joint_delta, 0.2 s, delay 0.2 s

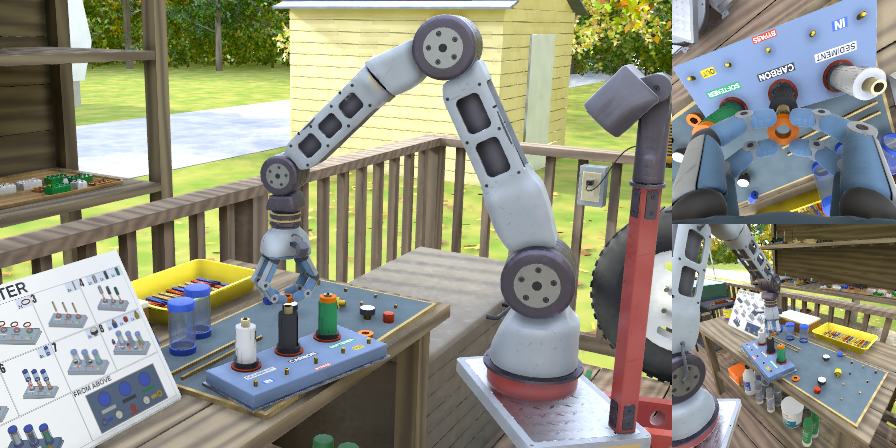R joints 28 19 115 0 45 -46, 729 -221 144, 0 1 -100, 95 30 0, 12, tips 19 -14 130, 18 13 131, -18 13 131, -18 -14 131. Torso joints 319. Base. Camera 914 1265 670, -18 -95 -24, -98 18 1

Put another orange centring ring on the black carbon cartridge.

R494492517504487503488t500503498i500495497m500496498r500506497 B500500500
